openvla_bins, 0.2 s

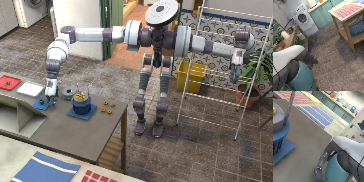R -546 80 1797, -4 78 63, -16 61 -77, 5, tips 24 38 133, 27 72 136, 9 54 81. L 623 -113 1766, -4 78 63, 17 -61 77, 119, tips 21 14 152, 30 -130 154, 6 -130 154. Base. Camera 1253, 4 -78 -63

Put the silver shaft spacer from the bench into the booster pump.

137 103 106 128 128 128 0 128 128 128 128 128 128 128 129 127 128 128 128 128 128 128 255 128 128 128 128 128 128 128 128 128 128 128 128
